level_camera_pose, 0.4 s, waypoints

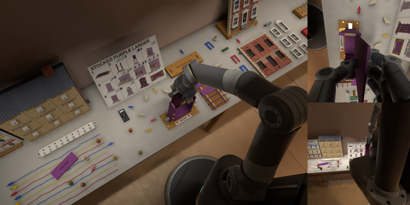R 147 1060 489, -6 99 11, -52 -12 85, 0, tips 0 -12 175, 30 8 178, 0 8 177, -30 8 178. Base. Camera 1300, 0 92 39, 100 0 0
R537765372494599511448488585000t500500500i500500500m500500500r500500500 B500500500

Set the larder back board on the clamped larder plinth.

R537779372494599511448487585000t500527485i500484492m500489495r500482491
